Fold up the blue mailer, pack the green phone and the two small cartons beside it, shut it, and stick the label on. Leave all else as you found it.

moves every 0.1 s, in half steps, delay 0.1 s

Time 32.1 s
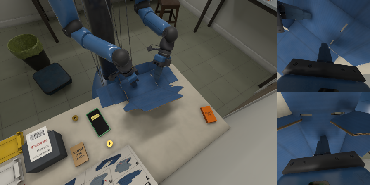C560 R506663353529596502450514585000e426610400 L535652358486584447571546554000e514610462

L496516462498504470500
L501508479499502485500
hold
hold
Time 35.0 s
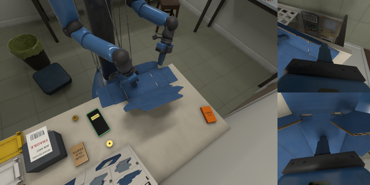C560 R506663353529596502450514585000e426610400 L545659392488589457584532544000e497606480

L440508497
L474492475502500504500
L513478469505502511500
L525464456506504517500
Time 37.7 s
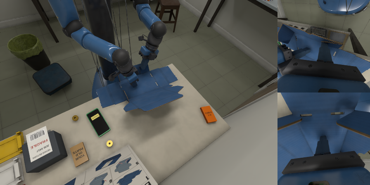C560 R506663353529596502450514585000e426610400 L517655380475594475585534541000e512609470

L557476485491510496500
L573480499487508493500
L581490518487502491500
L588496519
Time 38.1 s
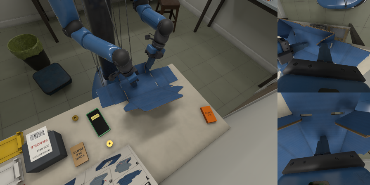C560 R506663353529596502450514585000e426610400 L525651378475593472587534535000e511609468

L593500507499494498500
L590506479505482502500
L582512454510468506500
L574516438512456510500
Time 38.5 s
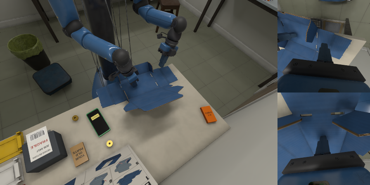C560 R506663353529596502450514585000e426610400 L546650380479592468586533539000e513610462

L571520431513452509500
L569520427513450509500
L565522429512452510500
L549538446508466507500
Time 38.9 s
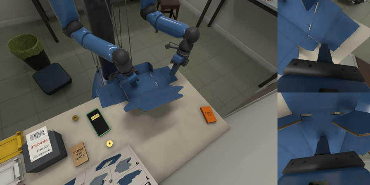C560 R506663353529596502450514585000e426610400 L562654365483594470564534569000e524609446

L529552468504482503500
L512544487
L502526499500498500500
L496512509
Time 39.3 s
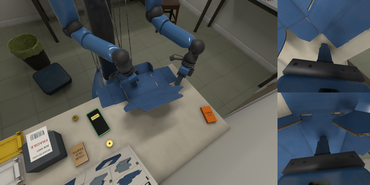C560 R506663353529596502450513585000e426610400 L569663358485594471550533580000e530606438

L495506516
L495504525500494500500
L493504535502486499500
L492504538503484501500
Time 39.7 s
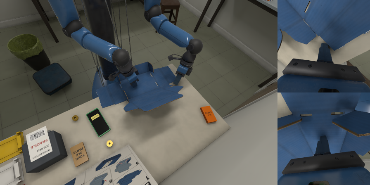C560 R506663353529596502449513585000e426610400 L568664361486594470548533581000e528607442

L493502535501486502500
L497492517501492502500
L503482496503496505500
L507484479502496521500
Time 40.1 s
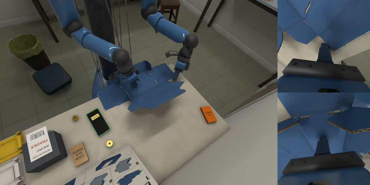C560 R507663354529596503449513585000e426610400 L567663368489594469540533585000e524609448

L508492471501494538500
L509496469502492544500
L509496469501490547500
L508494467501490547500
